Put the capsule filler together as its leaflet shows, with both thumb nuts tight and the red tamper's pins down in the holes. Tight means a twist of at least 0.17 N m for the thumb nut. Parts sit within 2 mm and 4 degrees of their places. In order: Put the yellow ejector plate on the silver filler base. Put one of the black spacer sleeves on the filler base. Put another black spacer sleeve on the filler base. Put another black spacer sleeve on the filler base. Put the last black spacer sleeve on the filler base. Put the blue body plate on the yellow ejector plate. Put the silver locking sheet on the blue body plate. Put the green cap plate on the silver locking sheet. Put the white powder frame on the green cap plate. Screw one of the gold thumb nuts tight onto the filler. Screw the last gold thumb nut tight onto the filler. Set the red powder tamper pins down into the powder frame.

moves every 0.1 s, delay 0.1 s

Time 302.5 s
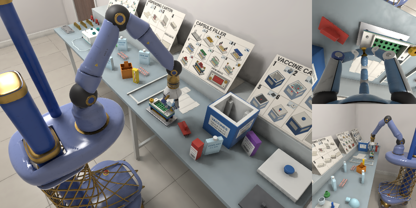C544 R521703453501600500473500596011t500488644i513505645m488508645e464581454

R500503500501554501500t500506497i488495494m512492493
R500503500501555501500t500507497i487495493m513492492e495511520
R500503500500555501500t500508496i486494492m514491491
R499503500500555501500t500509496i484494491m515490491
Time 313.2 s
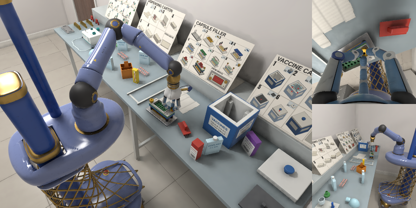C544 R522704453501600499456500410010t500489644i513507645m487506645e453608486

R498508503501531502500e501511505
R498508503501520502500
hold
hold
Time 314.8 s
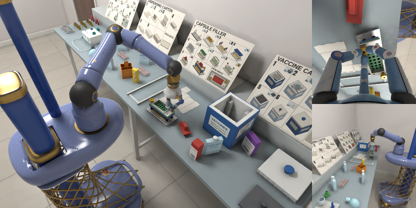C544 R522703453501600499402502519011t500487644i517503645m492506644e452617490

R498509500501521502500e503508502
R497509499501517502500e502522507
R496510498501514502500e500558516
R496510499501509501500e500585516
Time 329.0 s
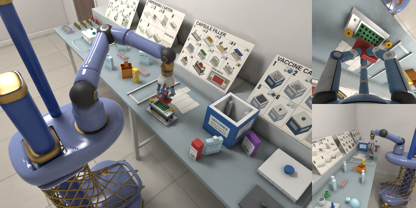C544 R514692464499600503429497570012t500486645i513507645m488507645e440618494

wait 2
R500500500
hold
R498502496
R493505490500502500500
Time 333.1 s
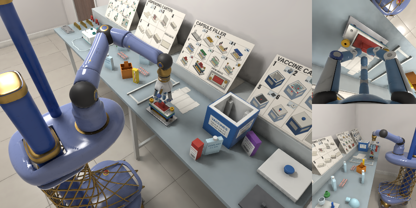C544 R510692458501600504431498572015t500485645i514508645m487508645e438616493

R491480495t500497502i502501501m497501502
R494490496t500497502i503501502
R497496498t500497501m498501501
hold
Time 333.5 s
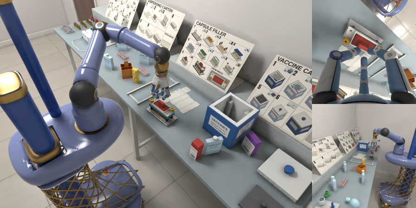C544 R507686457501600504431498572021t500482646i516509647m484509647e436613493

R500500500
hold
hold
hold
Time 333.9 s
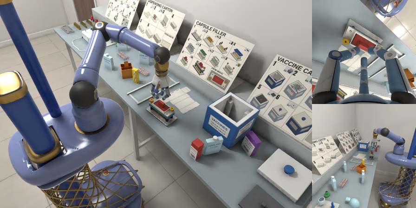C544 R507686457500600504431497572022t500481646i516509647m484510646e436613493

hold
hold
hold
hold
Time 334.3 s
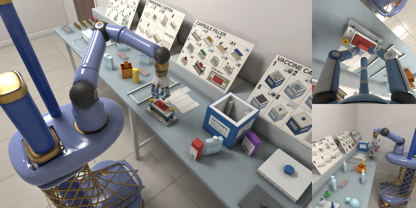C544 R507686457500600504431498572022t500481646i516509647m484510646e436613493

hold
hold
hold
hold
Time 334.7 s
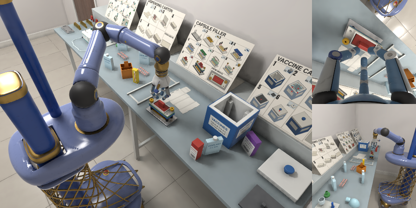C544 R507686457500600504431498572022t500481646i516509647m484510646e436613493

done
